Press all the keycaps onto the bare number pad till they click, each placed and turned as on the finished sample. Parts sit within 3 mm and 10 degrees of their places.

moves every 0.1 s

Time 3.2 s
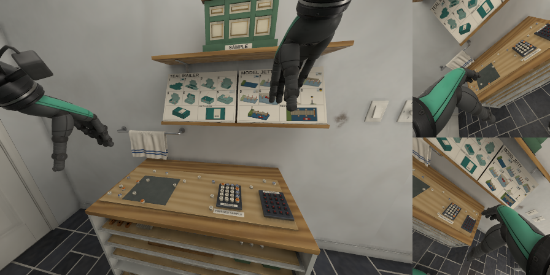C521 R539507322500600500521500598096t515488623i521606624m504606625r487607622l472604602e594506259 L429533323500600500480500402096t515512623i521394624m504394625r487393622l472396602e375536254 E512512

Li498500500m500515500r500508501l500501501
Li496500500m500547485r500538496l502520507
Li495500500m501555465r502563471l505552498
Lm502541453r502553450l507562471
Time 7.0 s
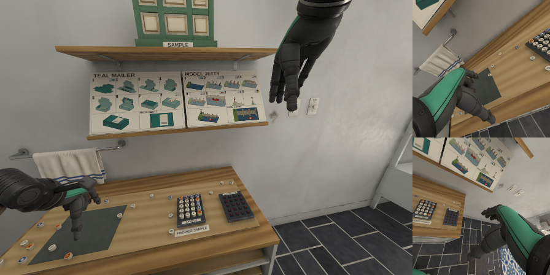C521 R539507322500600500521500598096t515488623i521606624m504606625r487607622l472604602e594506260 L409589328500600500524500403072t515512623i515394624m506456574r490460566l479461559e383581231 E512512

B532531414
B530531416
B529529420
B527527425
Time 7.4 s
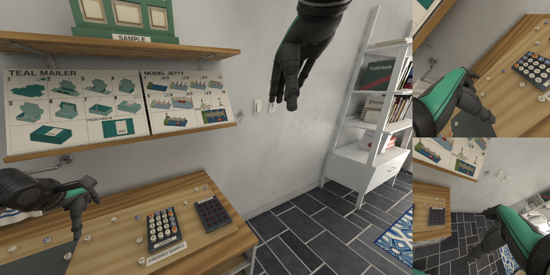C521 R539507322500600500521500598096t515488623i521606624m504606625r487607622l472604602e594506259 L409589328500600500524500403072t515512623i515394624m506456574r490460566l479461559e383580231 E512512

B525525431
B522522439
B519519448
B514516459
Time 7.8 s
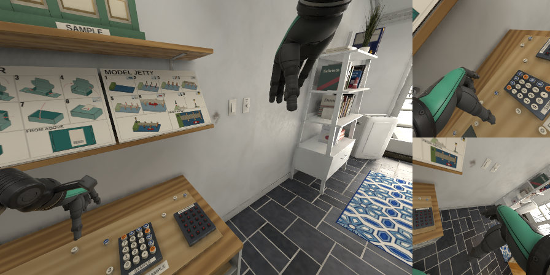C521 R539507322500600500521500598096t515488623i521606624m504606625r487607622l472604602e594506259 L409589327500600500524500403072t515512623i515394624m506456574r490460566l479461559e383580233 E512512

B510512470
B506507482
hold
hold
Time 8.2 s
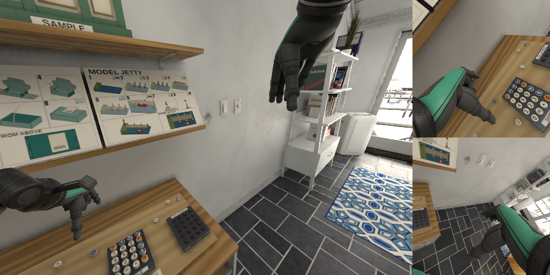C521 R539507322500600500521500598096t515488623i521606624m504606625r487607622l472604602e594506258 L409589327500600500524500403072t515512623i515394624m506456574r490460566l479461559e383580236 E512512

hold
hold
hold
hold
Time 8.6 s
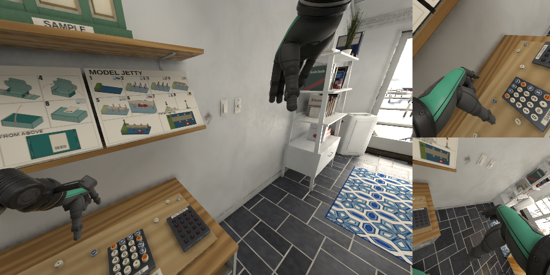C521 R539507322500600500521500598096t515488623i521606624m504606625r487607622l472604602e594506258 L409589328500600500524500403072t515512623i515394624m506456574r490460566l479461559e383581236 E512512

hold
hold
hold
E512509
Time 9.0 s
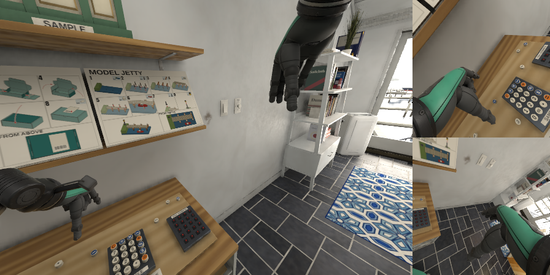C521 R539507322500600500522500598096t515488623i521606624m504606625r487607622l472604602e594506259 L409589328500600500524500403072t515512623i515394624m506456574r490460566l479461559e382581236 E512512

E539528
E573552
E600570
E607576
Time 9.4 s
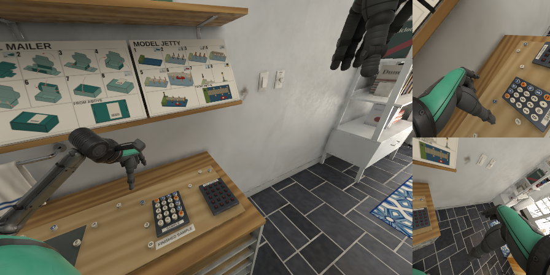C529 R559504312500600500542500591096t515488623i521606624m504606625r487607622l472604602e599502238 L433586346500600500502500400072t515512623i515394624m506456574r490460566l479461559e388577262 E524521

E592565
E560543
hold
hold
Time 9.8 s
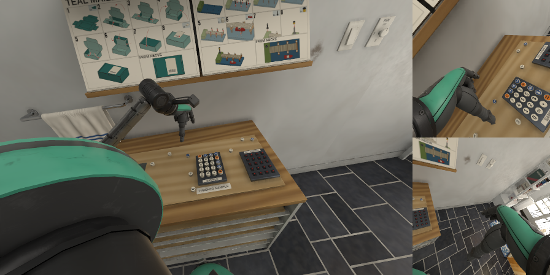C540 R583499291500600500568500573096t515488623i521606624m504606625r487607622l472604602e599498208 L475581362500600500471500404072t515512623i515394624m506456574r490460566l479461559e405572297 E543534

hold
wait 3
L500500500t500497501i500503501
L500502499t500491502i500508502
L499505498t500489501i500511501
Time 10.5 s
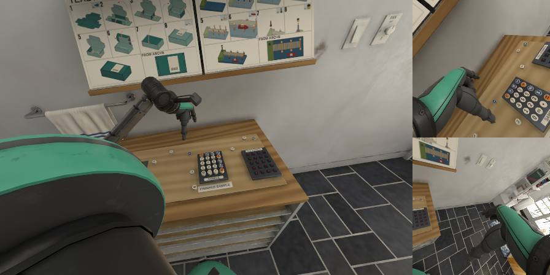C541 R584499291500600500569500573096t515488623i521606624m504606625r487607622l472604602e599498208 L476581363500600500470500405067t515509624i515398625m506456574r490460566l479461559e406573298 E543534

L499508497t500489500i500513500
L499511497t500490500i500511500
L499514497t500489500i500512500
L499515496t500487500i500513500
